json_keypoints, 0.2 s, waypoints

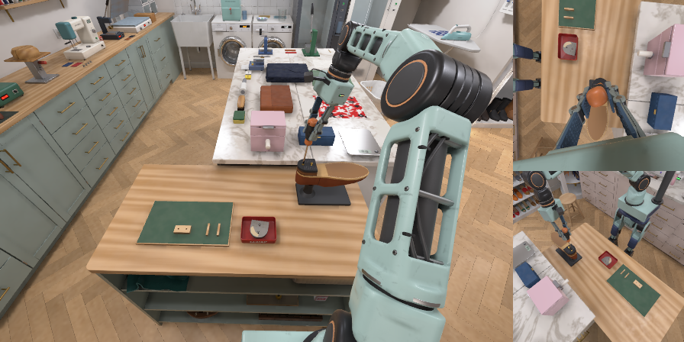R 640 -38 337, -2 24 -97, 94 33 6, 32. Base. Camera 1 136 765, 72 1 -69, 2 -100 0
{"arm": {"points": [642.1, -66.4, 453.9, 615.5, -46.6, 335.7, 664.0, -29.6, 338.9]}, "base": [0.0, 0.0, 0.000]}

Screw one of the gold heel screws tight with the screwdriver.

{"arm": {"points": [625.4, -64.5, 449.4, 628.5, -35.1, 332.6, 648.1, -38.7, 334.0]}, "base": [0.0, 0.2, 0.000]}
